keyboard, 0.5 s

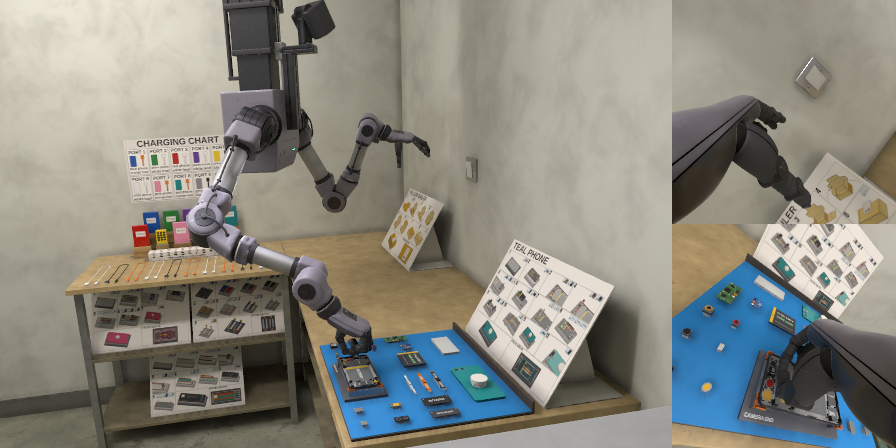R 21 618 1226, 0 100 0, 100 0 -3, 0, tips 15 40 109, 21 51 110, 5 43 74, -11 40 66, -27 37 59. L 288 221 2047, 38 91 18, -92 35 18, 96, tips 15 12 123, 26 -105 124, 5 -106 125, -16 -106 122, -40 -102 103. Base. Camera 665, -1 22 98, 100 5 0

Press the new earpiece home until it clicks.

R> f13 w9 thumb 0 2 -1 index 0 -2 -1 middle 0 0 -3 ring 0 0 -2 little 0 1 -2
